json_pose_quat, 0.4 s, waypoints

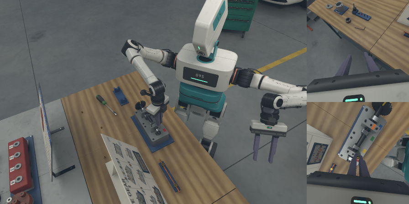R 449 -122 132, -1 1 -100, -98 22 1, 9. L 484 399 193, 54 19 -82, 21 -97 -10, 50. Base. Camera 1046 186 1025, -59 -33 -73, -44 90 -5
{"right": {"position": [0.449, -0.122, 0.132], "rotation": [0.001, 0.626, -0.780, -0.005], "gripper": 0.009}, "left": {"position": [0.484, 0.399, 0.193], "rotation": [0.076, -0.950, -0.085, -0.289], "gripper": 0.050}, "base": [0.000, 0.000, 0.000]}

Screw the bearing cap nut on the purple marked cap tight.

{"right": {"position": [0.450, -0.122, 0.132], "rotation": [0.000, 0.633, -0.774, -0.004], "gripper": 0.024}, "left": {"position": [0.485, 0.399, 0.192]}}
